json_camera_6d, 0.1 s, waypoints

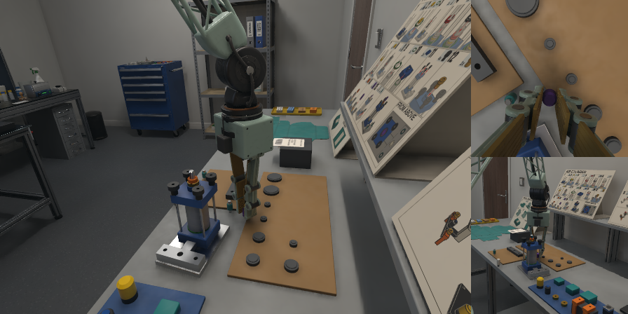R 28 126 682, 5 91 42, 57 32 -76, 21. Camera 1248, -5 -91 -42
{"arm": {"position": [0.028, 0.126, 0.682], "rotation": [0.819, -0.281, 0.500, 0.571, 0.317, -0.758], "gripper": 0.021}}

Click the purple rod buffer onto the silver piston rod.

{"arm": {"position": [0.028, 0.115, 0.676], "rotation": [0.815, -0.278, 0.508, 0.577, 0.311, -0.755], "gripper": 0.012}}
